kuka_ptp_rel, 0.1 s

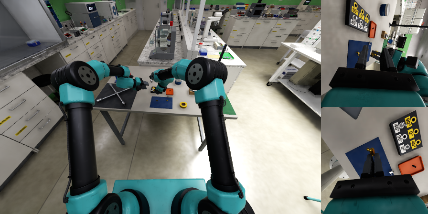R joints -20 53 81 -3 33 130, 742 16 930, 23 38 -89, 93 -36 9, 5. L joints -1 48 75 59 42 148, 772 107 975, 41 -79 -46, -3 -51 86, 32. Camera 49 -1 1500, 68 -1 -74, -2 -100 0

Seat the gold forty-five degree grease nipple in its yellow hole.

R: PTP_REL {A1 0.04, A2 -0.04, A3 0.01, A4 0.03, A5 0.02, A6 -0.05}
R: GRIP(0.0)
L: PTP_REL {A1 -0.54, A2 0.32, A3 0.63, A4 1.02, A5 -0.85, A6 -0.95}
